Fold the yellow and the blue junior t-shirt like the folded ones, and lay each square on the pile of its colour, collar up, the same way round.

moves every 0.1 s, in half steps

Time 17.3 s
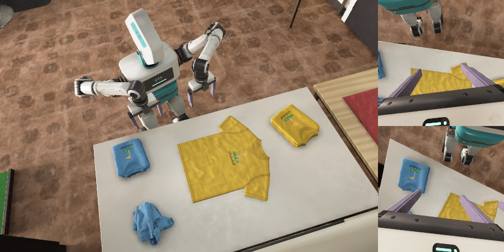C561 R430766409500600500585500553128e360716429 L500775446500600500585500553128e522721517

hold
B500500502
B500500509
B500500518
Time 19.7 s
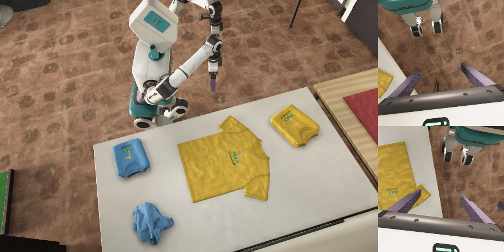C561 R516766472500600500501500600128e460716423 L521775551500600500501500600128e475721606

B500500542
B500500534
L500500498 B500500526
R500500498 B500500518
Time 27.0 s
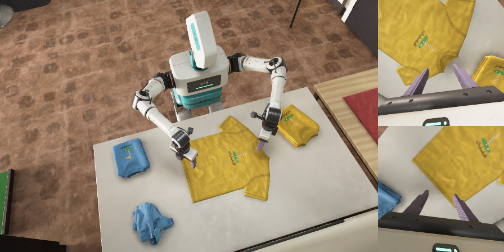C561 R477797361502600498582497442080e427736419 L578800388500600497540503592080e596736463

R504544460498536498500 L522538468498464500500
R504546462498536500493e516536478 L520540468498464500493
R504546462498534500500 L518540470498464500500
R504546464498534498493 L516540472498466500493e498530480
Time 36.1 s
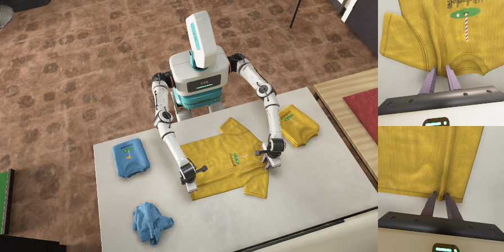C561 R481833340500600500527500404030e449763407 L587833370500600500472500596030e585762445

hold
hold
hold
R500512500500500500493 L500508498500502500493
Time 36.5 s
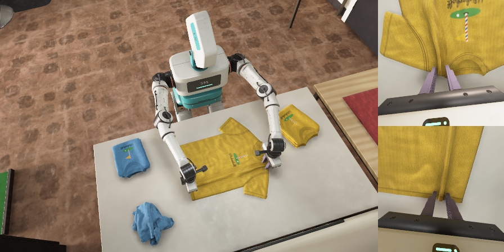C561 R481833340500600500527500404030e449763407 L587833370500600500472500596029e585762445

hold
hold
R500510498502500500504 L500508498500500500504
R500510498502500500497 L500508498500500500504
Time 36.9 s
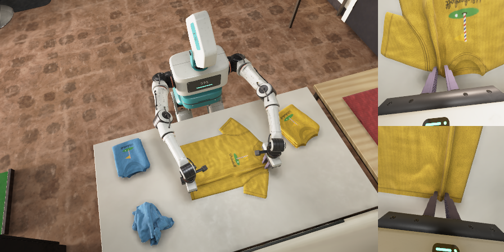C561 R481833340500600500527500404023e449764407 L587833370500600500473500596023e585762445

R500512500500498500490
R500512500500498500497
hold
R500512500502500500510 L500508500500500500497
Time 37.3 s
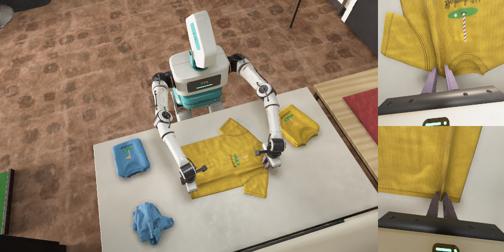C561 R481833340500600500527500404020e448763407 L587833370500600500473500596023e585762445

L500508500500500500509
R500510500500500500492 L502508498500500500495
hold
R500512500
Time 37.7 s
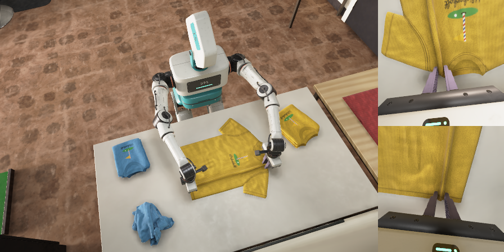C561 R481833340500600499527499404023e448763407 L587833370500600500473500596021e585762445

hold
L500506500
R500510500
R500510500502500500494 L500508498502500500494
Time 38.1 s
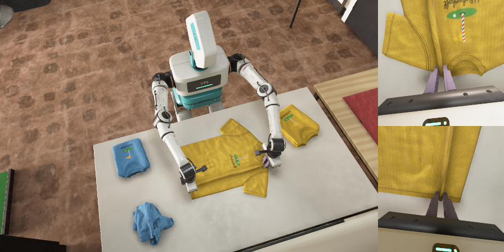C561 R481833340500600499527499404015e448763407 L587833370500600499473501596015e586762445

hold
L500508498500500500497
hold
R500512500500500500495
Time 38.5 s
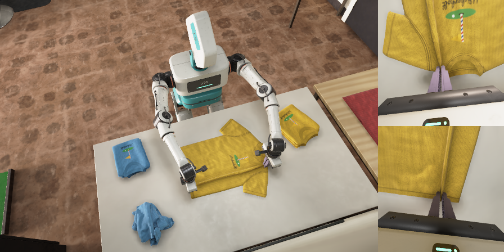C561 R481833340500600500527500404008e448763407 L587833370500600500473500596004e585763445

hold
hold
hold
R500510498
hold
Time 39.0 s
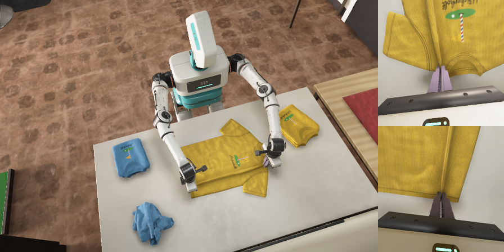C561 R481833340500600500527500404005e448763407 L587833370500600500473500596004e585763445

hold
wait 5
R500512500
hold
R500510500
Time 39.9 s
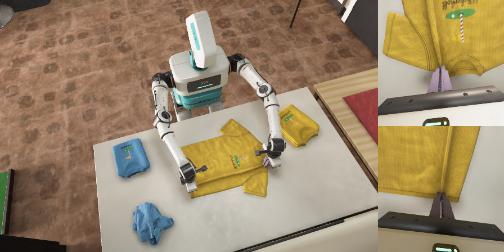C561 R481833340500600499527499404004e448763407 L587833370500600500473500596004e585763445

hold
hold
L500506500
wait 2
L500508498
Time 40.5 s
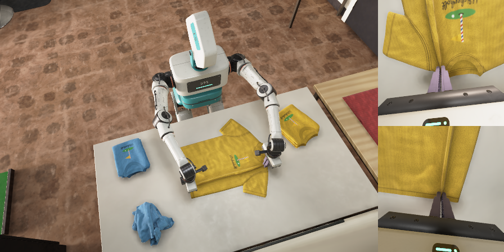C561 R481833340500600500527499404004e448763407 L587833370500600500473500596004e585762445

hold
hold
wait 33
R500504498500500500500 L502502500498500498500
R500496498498500500500 L502492498
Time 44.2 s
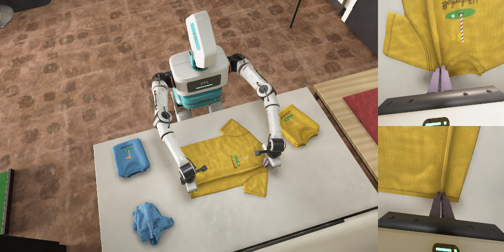C561 R481833340500600500527499404004e448763407 L587833370500600499473501596004e586762445

R500478496494500498500 L502474496494500498500
R500458494490500498500 L502456496490500498500
R502444494488500496500 L502444496488500496500
R504440492486500496500 L502442494486500496500
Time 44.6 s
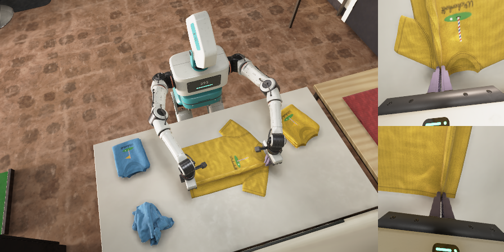C561 R481825339502600493527492404004e442756409 L588825369502600493473508596004e589755449

R502440490486500496500 L504440492486500496500
R502438488484500496500 L504438490484500496500
R504438488484500494500 L504438488484500494500
R504440486482500494500 L504440486482500494500
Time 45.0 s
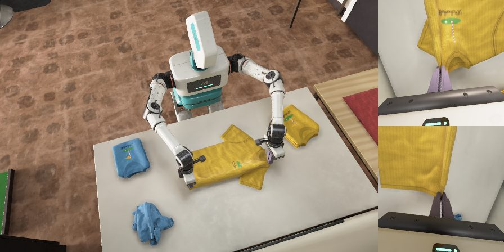C561 R482811336505598481527480406004e437747412 L588811366506598481474520594004e593747454

R504440484482500494500 L504440484482500494500
R504440484482500494500 L506440484482500494500
R506440482482500494500e488468518 L506440482482500496500e502468522
R506440480482500494500 L506440480482500496500
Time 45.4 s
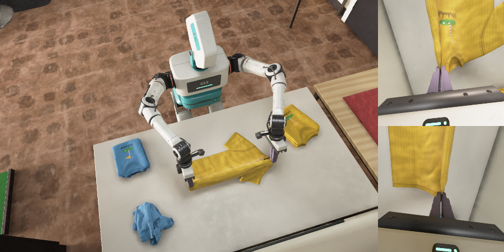C561 R483798332509594467525466409004e433740415 L589798363510594467475534591004e594740459

R506440480482500496500 L506440480482500494500
R506442478480500496500 L506442480480500494500
R508442478480500494500 L506442478480500494500
R508440478480500494500 L506440478482500494500
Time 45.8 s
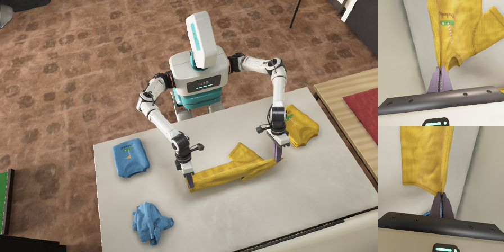C561 R484785328513588454524452415004e431736418 L591784358513588454476548584004e594735463

R506442476482500494500 L506442476482500494500
R506442476482500494500 L508444476482500494500
R506444476480500494500 L508444476480500494500
R508444476480500494500 L508442476480500494500
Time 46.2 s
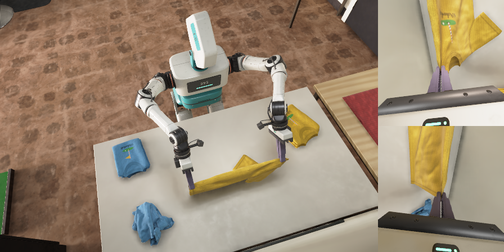C561 R486772322516580442522440423004e430733420 L592772353517580442479560577004e593732465

R508444474480500494500 L508444476480500494500
R508444472480500494500 L508444472480500494500
R508444472480500494500 L508444472480500496500
R510444472480500494500 L508444472480500494500
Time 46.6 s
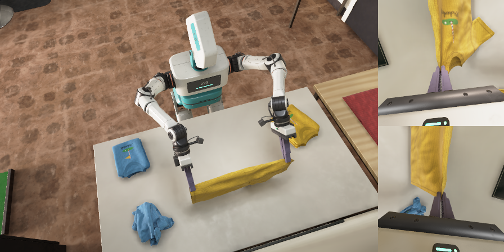C561 R487760317520570431519428433004e431731421 L594759347520570431481572567004e592730466

R510446470480500496500 L508446470480500494500
R508446468480500496500 L508446468482500494500
R510446466480500494500e518494502 L510446466482500494500e482494492
R510448466480500494500 L510448468480500494500
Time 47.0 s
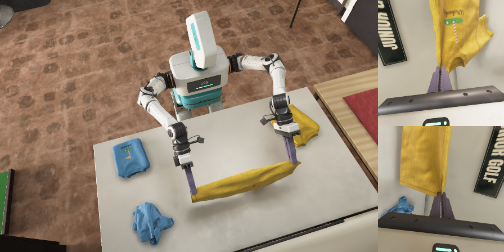C561 R490748310522558422516419444004e434730422 L595747340522558422485581556004e589729464

R508452470482500494500 L510452470482500494500
R508460474484500494500 L508460474484500496500
R504472480488500496500 L504472480488500496500
R502482490 L504482490
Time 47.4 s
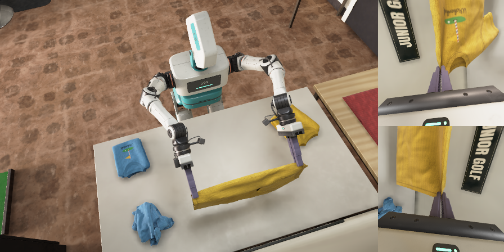C561 R491739304524548416513412454004e437731421 L597738334524548416488588546004e587730462

R502492496 L502492496496500500500
R502498498498500500500 L500498498498500500500
hold
hold
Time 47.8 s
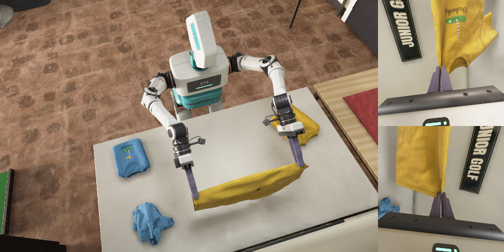C561 R491738303524547415513412455004e438731421 L597737334524547415488588545004e587730462

hold
hold
hold
hold
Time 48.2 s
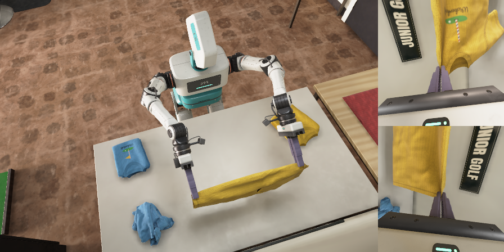C561 R491738303524547415513412455004e438731421 L597737334524547415488588545004e587730462

hold
hold
hold
hold
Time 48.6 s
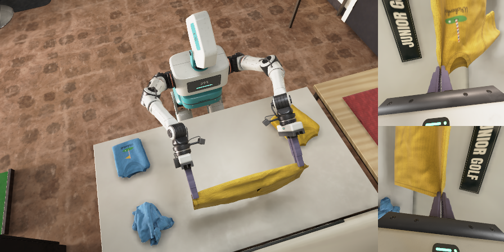C561 R491738303524547415513412455004e438731421 L597737334524547415488588545004e587730462

hold
hold
hold
hold
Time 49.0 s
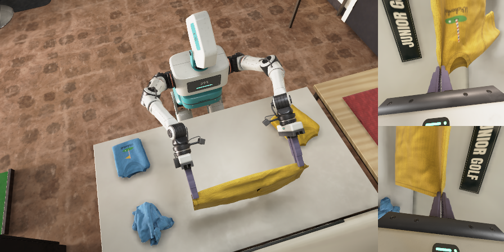C561 R491738303524547415513412455004e438731421 L597737334524547415488588545004e587730462

hold
hold
hold
hold
R498506504502500500500 L500506506
